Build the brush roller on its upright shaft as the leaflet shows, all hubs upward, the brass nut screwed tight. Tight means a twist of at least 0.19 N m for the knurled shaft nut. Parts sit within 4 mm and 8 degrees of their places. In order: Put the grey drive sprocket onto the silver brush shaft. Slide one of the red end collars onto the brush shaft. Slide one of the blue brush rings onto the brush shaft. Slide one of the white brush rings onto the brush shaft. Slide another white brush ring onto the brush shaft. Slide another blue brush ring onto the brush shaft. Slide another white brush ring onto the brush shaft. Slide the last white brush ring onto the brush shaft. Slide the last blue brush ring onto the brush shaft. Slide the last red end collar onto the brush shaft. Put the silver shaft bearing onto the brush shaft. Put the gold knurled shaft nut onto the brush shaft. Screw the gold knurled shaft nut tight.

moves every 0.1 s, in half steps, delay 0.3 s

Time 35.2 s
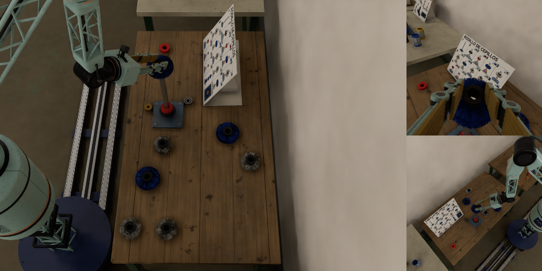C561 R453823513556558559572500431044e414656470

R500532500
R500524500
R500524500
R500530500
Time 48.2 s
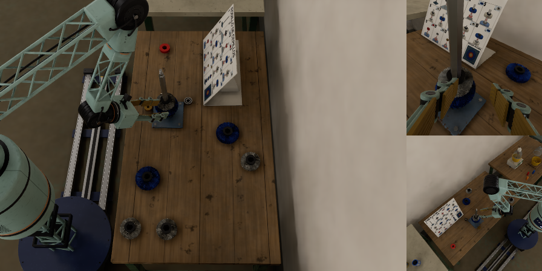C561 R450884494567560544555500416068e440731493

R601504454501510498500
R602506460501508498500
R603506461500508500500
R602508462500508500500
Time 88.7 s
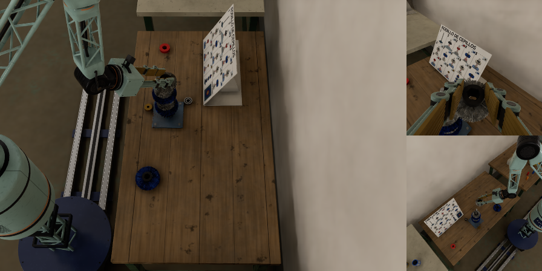C561 R459822497561563547561500421044e416651460

R496512538
R499508517
hold
hold
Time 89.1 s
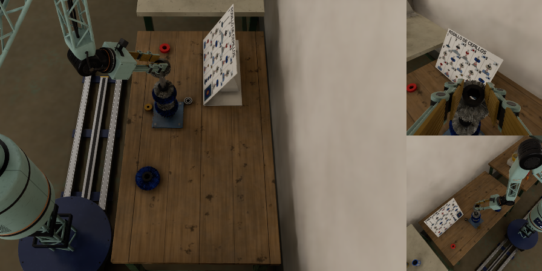C561 R453821512563563546559500419044e403650475

hold
R503514500
R502528501
R502542501500500500500
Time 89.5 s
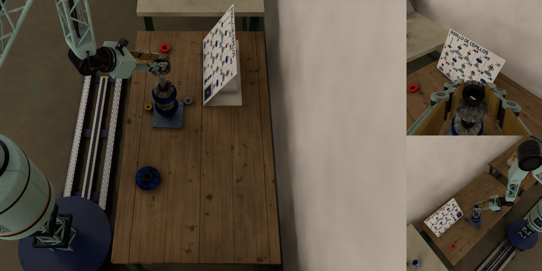C561 R453822513563563547560500420044e403651477

R500546500
R498540499
R500530500
R498524499
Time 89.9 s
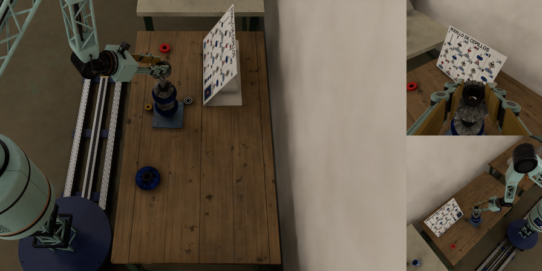C561 R453828514562563546560500420044e406656479

R498524499
R500528500
R500532500
R500546500
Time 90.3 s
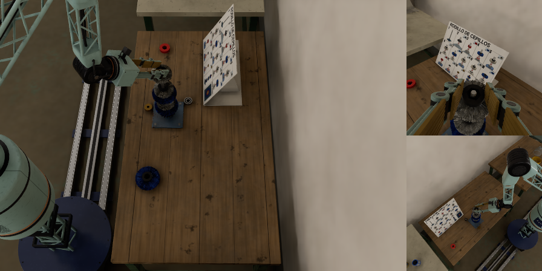C561 R453835513562563547560500420044e411664484

R500560500
R500560500
R498548499
R500530500499500502500
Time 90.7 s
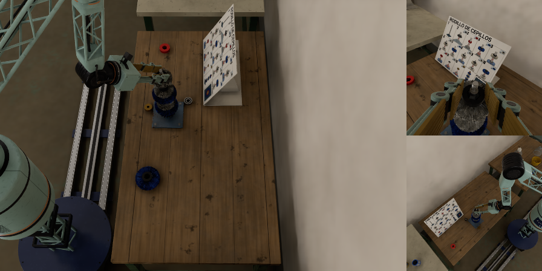C561 R453843514562563546560500420044e415672487

R500516500499500502517
R498506499
hold
hold
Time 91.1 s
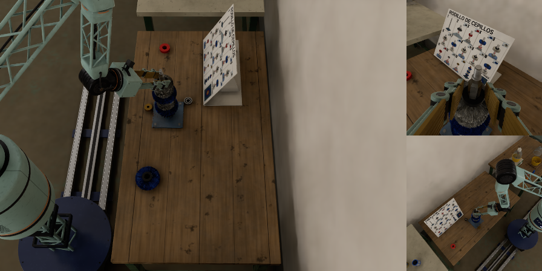C561 R453852514562563546560500420044e420684492

R500500500
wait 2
R487496487500496500506
R472492474500488500500
R465498453500478500500
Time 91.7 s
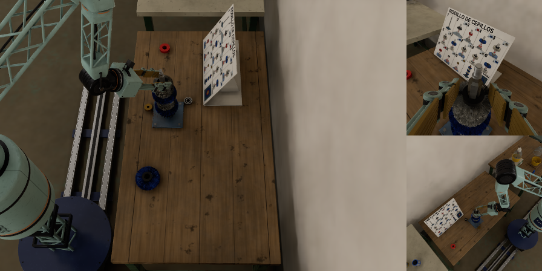C561 R453853513562563546560500420062e420684492

R468510440500472500500
R478528430502472501500
R488540427503474502500
R497550422503478502500
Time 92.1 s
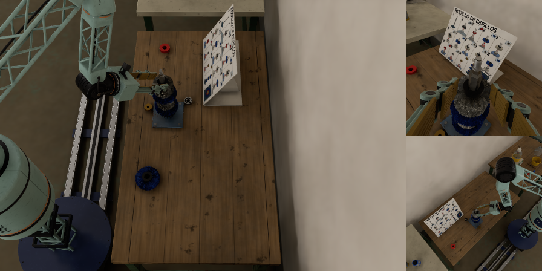C561 R448852508559564550565499424068e425685487

R504560412503484502500
R504566407
R503568404
R499566403503500500500
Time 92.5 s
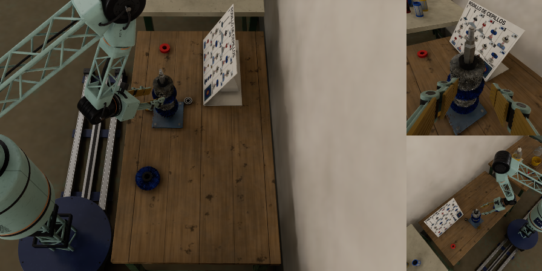C561 R445859493550564558577499436068e446697467

R492564403503504500500
R486562403502506501500
R480558401502508501500
R478556400502508501500
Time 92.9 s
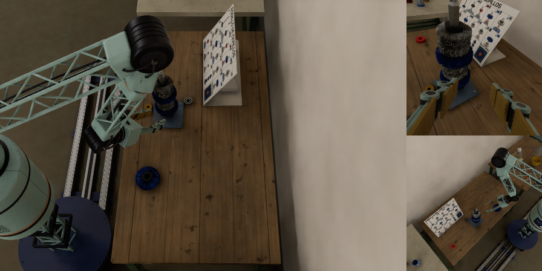C561 R446873473548563560579499438068e465719440

R474556402500508500500
R470552404500508500500
R470550411500506500500
R474546422502504501500
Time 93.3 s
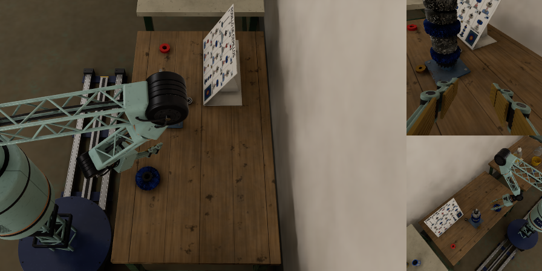C561 R442885453552563558575500434068e475743411

R481538440502502501500
R489528459
R496516479499500502500
hold
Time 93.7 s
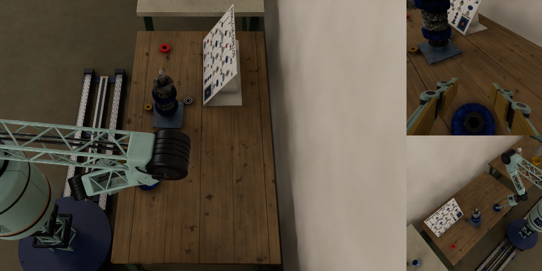C561 R436896434555562556572500430068e475763377

hold
hold
hold
R500518500
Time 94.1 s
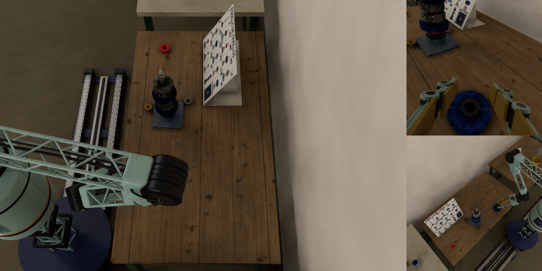C561 R434900429555562556571500430068e473768365

R500538500
R500556500
R498564499
R498552499
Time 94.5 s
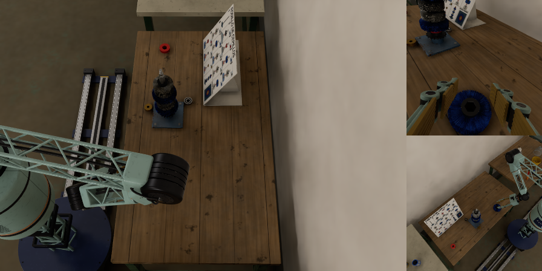C561 R434901429555562556571500430068e473768366

R500532500
R500514500
hold
hold
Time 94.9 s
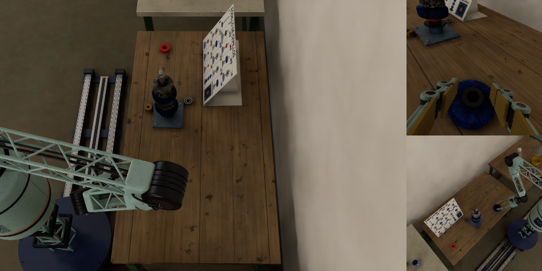C561 R434913429555562556572500430068e472780365

R500500500499500502467
R500500500
hold
hold
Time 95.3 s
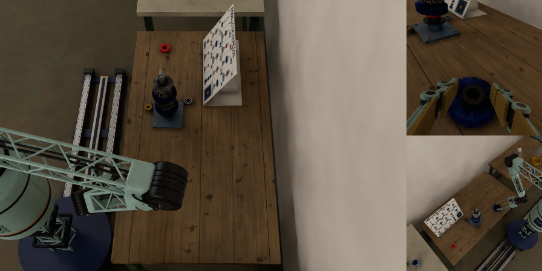C561 R434915429555562556571500430068e472781365

hold
hold
hold
hold
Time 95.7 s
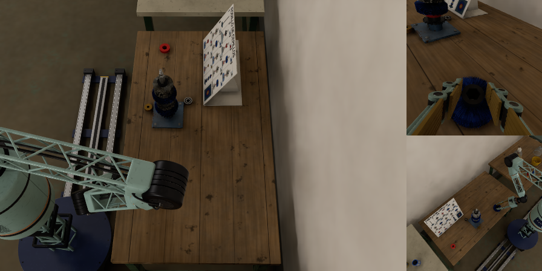C561 R434915429554563556571500430045e472780366

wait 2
R500484503
R505466506
R515442519
R527428534500502500500
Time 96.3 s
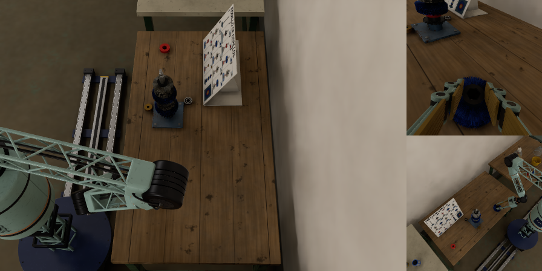C561 R434915429554563556571500430045e472780366

R536420548500504500500
R545420557
R549422561500506497500
R552422560500506497500
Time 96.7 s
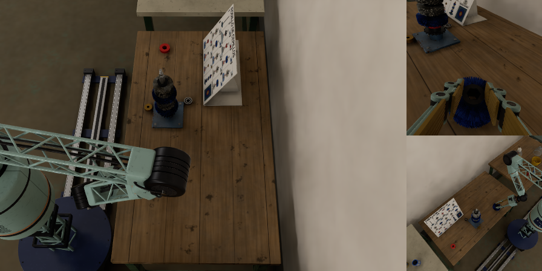C561 R437904432554563556571501430045e475768375

R554420561500508497500
R552420560501508498500
R549420561500508497500
R548418559500508497500
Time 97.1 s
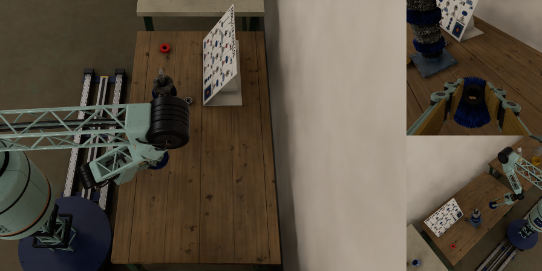C561 R447887444556563554569500428045e475742402

R542416560498510499500
R538414559498512499500
R533412558498512499500
R528410559498512499500
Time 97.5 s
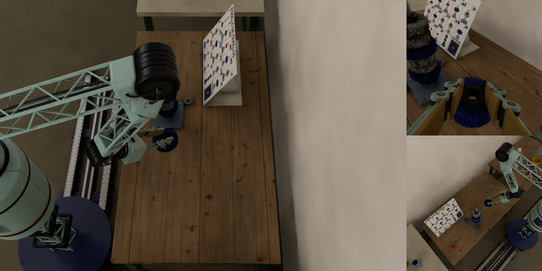C561 R458870457558563551566501424045e467715425

R521408561498512499500
R511408561498514499500
R501408564500514497500
R490412565498514499500
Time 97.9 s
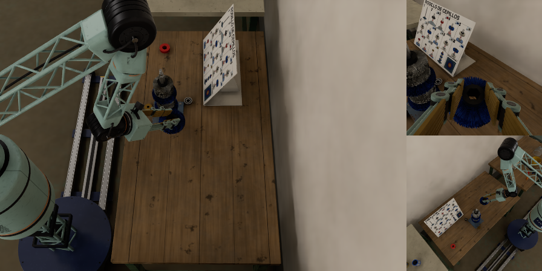C561 R465852470562563547560501420045e451688443

R478416569498514499500
R465424572498516499500
R454440576500514497500
R450456578500512497500
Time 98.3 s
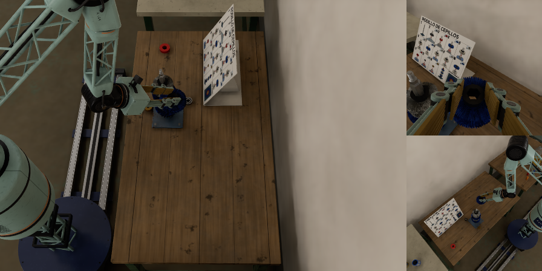C561 R466833483566563541553501415045e428663458

R456480580500510497500
R464500583500508500500
R481514571500504500500
R493516548
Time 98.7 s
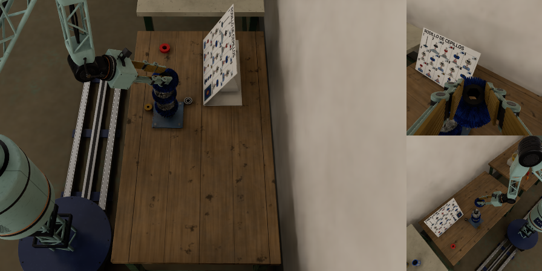C561 R458820498570563534544500410045e403649473

R499510524
R501504508
hold
hold
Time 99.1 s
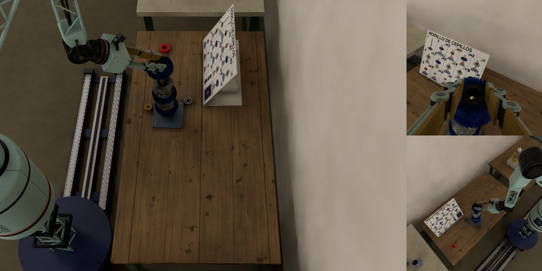C561 R453821513572563531540499408045e392650486

R500512500
R500528500
R500542500501500498500
R500546500
